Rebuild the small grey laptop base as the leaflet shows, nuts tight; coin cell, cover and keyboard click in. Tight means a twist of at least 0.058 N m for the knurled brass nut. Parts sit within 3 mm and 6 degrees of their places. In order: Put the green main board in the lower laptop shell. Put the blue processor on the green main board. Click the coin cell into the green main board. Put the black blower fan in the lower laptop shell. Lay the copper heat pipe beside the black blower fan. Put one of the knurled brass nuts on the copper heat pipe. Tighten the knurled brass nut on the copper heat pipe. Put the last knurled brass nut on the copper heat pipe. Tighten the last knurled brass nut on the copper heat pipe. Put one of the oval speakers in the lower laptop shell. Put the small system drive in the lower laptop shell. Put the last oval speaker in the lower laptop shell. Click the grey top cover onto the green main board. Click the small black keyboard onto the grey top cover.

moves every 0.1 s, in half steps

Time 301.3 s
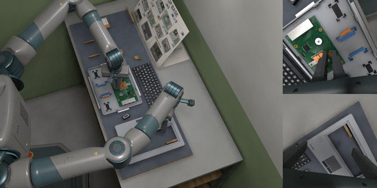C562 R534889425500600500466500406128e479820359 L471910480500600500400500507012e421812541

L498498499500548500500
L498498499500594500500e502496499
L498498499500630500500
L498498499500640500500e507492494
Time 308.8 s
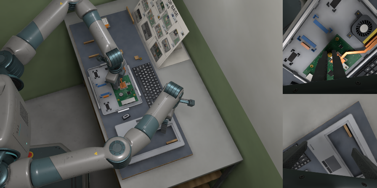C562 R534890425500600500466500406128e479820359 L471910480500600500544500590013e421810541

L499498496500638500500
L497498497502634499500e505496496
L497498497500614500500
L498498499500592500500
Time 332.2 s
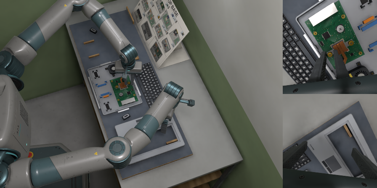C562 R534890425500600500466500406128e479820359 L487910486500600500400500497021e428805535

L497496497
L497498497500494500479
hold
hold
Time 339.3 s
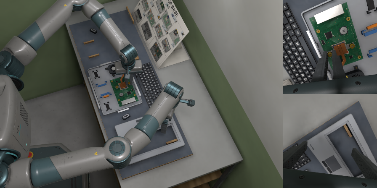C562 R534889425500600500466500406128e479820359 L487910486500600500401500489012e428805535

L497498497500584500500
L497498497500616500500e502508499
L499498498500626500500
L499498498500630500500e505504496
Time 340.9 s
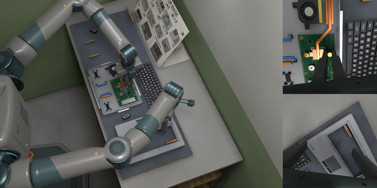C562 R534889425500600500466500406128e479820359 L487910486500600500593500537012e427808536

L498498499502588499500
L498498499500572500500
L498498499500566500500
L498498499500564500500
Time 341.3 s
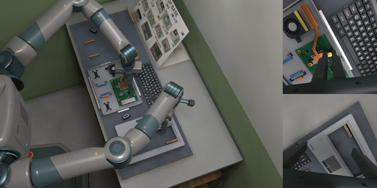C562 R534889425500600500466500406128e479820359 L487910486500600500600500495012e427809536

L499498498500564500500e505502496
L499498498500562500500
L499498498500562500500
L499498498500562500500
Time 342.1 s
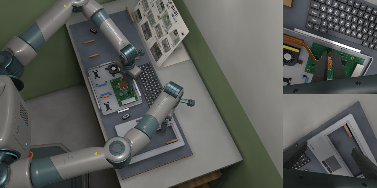C562 R534889425500600500466500406128e479820359 L487910486500600500574500433012e427809536

L499498498500562500500
L499498498499564498500
L499498498499564498500e505504496
L499498498499564498500
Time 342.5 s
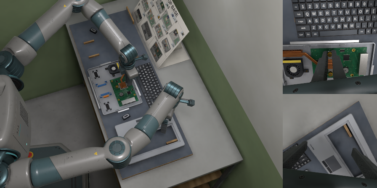C562 R534889425500600500466500406128e479820359 L487910486500600500545500411012e427809537

L499498498500560500500
R497498497 L498498499500500500500
hold
hold
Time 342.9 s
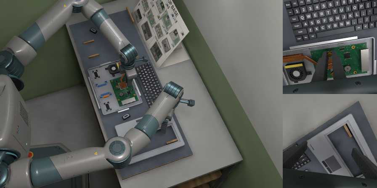C562 R534889425500600500466500406128e479820359 L487910486500600500535500406012e427810537

hold
hold
L499498498500504500500
L499498498500528500500
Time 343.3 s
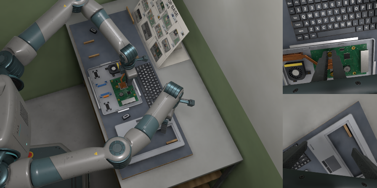C562 R534889425500600500466500406128e479820359 L487910486500600500535500406012e427810537

L499498498500552500500e509502493
L499498498500550500500
hold
hold
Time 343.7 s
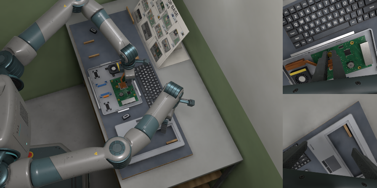C562 R534889425500600500466500406128e479820359 L487910486499600500513500401012e427810537

hold
hold
L497498497501502498510
L497498497501502498509
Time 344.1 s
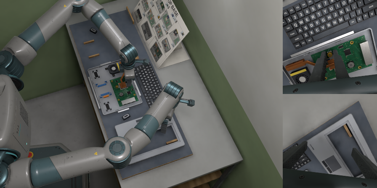C562 R534889425500600500466500406128e479820359 L487910486500600500512500401020e427809537

hold
L498498499500500500500
L498494499
L498476501
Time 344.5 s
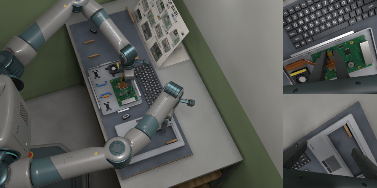C562 R534889425500600500466500406128e479820359 L487910486500600500512500401021e427809537

L495458505500496500500
L481448528500478500500
L462450557500458500500e442478537
L445464586500438500500
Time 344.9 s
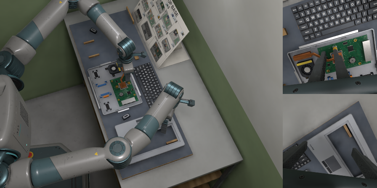C562 R534889425500600500466500406128e479820359 L483903492500600500526500403021e421807540

L434480604500424500503
L430492611500416500500
L430496611501412502500
L433498608501410502500e399516545
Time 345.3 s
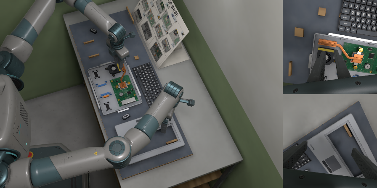C562 R534889425500600500466500406128e479820359 L472901510500600499567499426024e403808550

L436498603501410502504e403518538
L435498602501410502500e407518531
L435498602502410501500e404536529
L437496601502410499500e407538524
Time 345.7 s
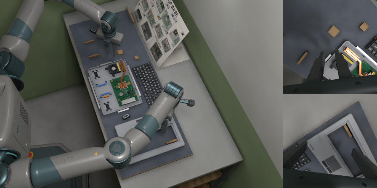C562 R534889425500600500465500406128e479820359 L462901528500600499595499470028e386812557

L437498601502410499504e414534518
L436498603500410500500e418526513
L436498603501410502500
L436496605501410502500
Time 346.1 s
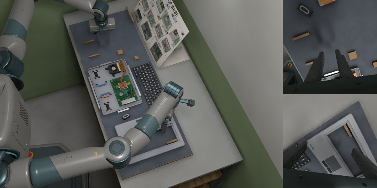C562 R534889425500600500466500406128e479820359 L452901545501600499598500522032e370817560

L432498606502410501500
L432498611502412501500
L430502611502414501503
L436510603502424499500
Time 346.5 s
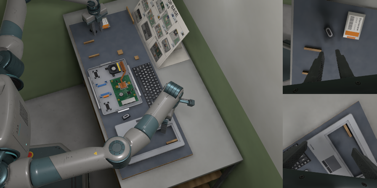C562 R534889425500600500466500406128e479820359 L442901562500600499579500562032e357821560

L444520589502436499500
L461528561502458499500
L476530534502474501500
L489522513
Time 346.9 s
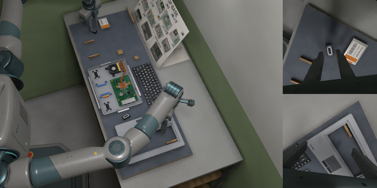C562 R534889425500600500465500406128e479820359 L435906574500600500556500583035e352823560

hold
L498502501
hold
hold
hold
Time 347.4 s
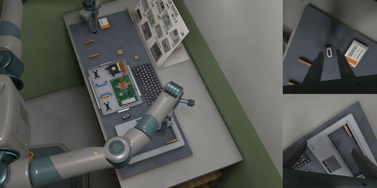C562 R534889425500600500466500406128e479820359 L435908575500600501555500583035e352823560

L498512494
L496526493
L496534493498500501500
L497530497
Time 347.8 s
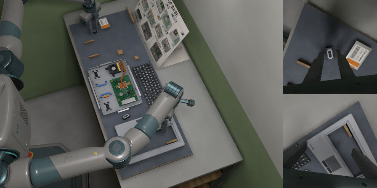C562 R534889425500600500466500406128e479820359 L434912574500600500555500583035e352823560

L499520498
hold
L499500496
L497496497501500498465
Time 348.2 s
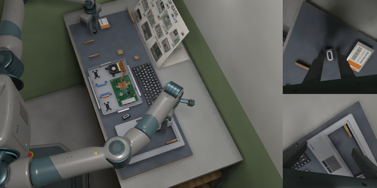C562 R534889425500600500466500406128e479820359 L434914574500600500555501583035e354823560

hold
hold
L499496498500500500500
hold
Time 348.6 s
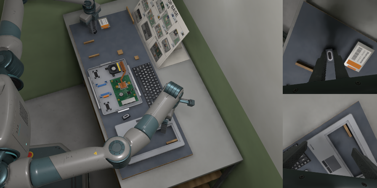C562 R534889425500600500465500406128e479820359 L434914574500600500555500583019e353823560

hold
hold
hold
L498476499
L499456496
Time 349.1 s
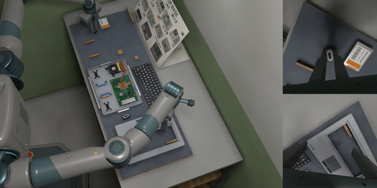C562 R534889425500600500466500406128e479820359 L434912574500600500555500583019e353823560

L500434485500502500500
L501428468500506500500
L504438434500514500500
L510458402500522500500
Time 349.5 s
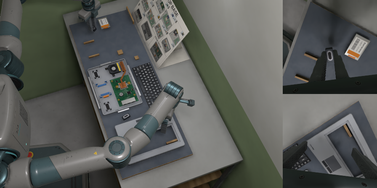C562 R534889425500600500465500406128e479820359 L435902568501600500559499581019e350823559

L513476378501530502500
L514490367499534502500
L515494363498536501500
L513498361498536501500
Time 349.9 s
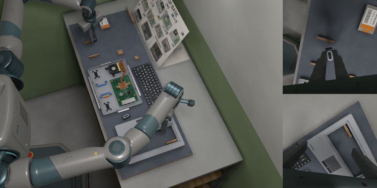C562 R534889425500600500465500406128e479820359 L438900547500600501573499568019e353822560

L513498361498538501500
L513498361498538501500
Re498502507 L515498361498536501500e579476499
L515498361498534501500e590470495
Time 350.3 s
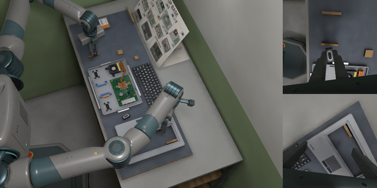C562 R534889425500600500466500406128e479820359 L440900527500600501585500553019e363820560

L514502365498532501500e598468493
L512508372498530501500e601470488
L508522398498524501500
L505534428498518501500
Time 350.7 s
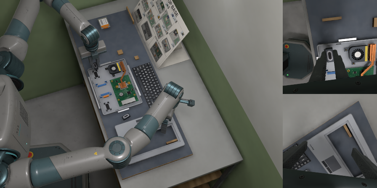C562 R534889425500600500465500406128e479820359 L442902506500600501593500538019e379815558

L501534458
L499528482
L498516492
hold
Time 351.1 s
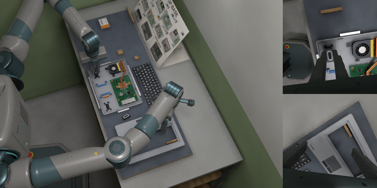C562 R534889425500600500466500406128e479820359 L443907501499600500594501534019e384815557

hold
L499498498
L499498498
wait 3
L497502497501500498500
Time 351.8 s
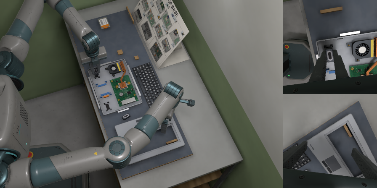C562 R534889425500600500465500406128e479820359 L443908501499600500594501534019e384816557

L497506497
L495510497
L497512497
L498512499
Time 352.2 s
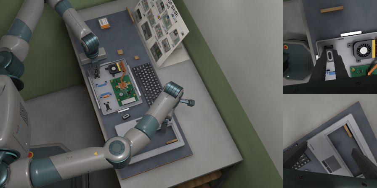C562 R534889425500600500466500406128e479820359 L443910501500600500594500534019e384816557

L498512499
L498512499
L498512499
hold
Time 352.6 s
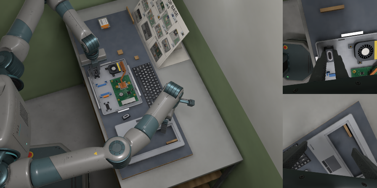C562 R534889425500600500466500406128e479820359 L443912501500600500594500534019e385817557

L499502498500498500510
L499500498500498500507
hold
hold
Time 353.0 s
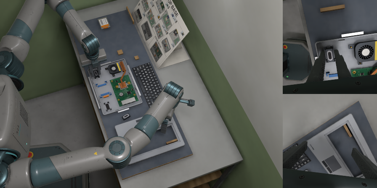C562 R534889425500600500466500406128e479820359 L443913501500600500594500535026e385817557

hold
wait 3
L497476497
L498454501
L500436523
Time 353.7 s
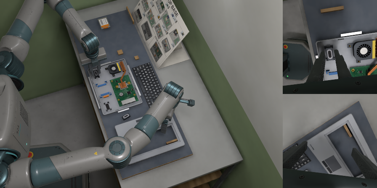C562 R534889425500600500466500406128e479820359 L443910501500600500594500535026e384817557

L500436550500500500504
L502452587
L505470613500500500507
L506486631
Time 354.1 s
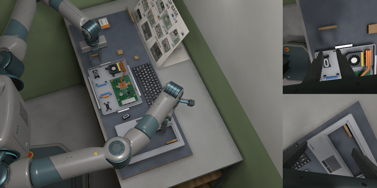C562 R534889425500600500466500406128e479820359 L444901516500600500594500535037e373817559

L508494637500500500509
L509498641502500499500
L507498641502500499508
L507498641
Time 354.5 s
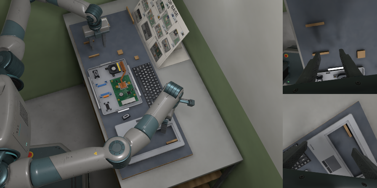C562 R534889425500600500465500406128e479820359 L445901539500600499594500534054e364820560

L507498641502500499508
L509496641
L509496641502500499506e513492501
L509498641e523490500
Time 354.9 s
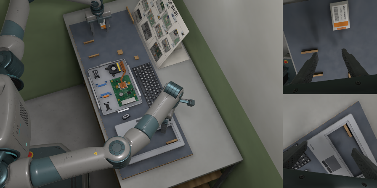C562 R534889425500600500466500406128e479820359 L447901563500600498594500534068e362820560

L508500639
L507510627
L506518610
L505528576
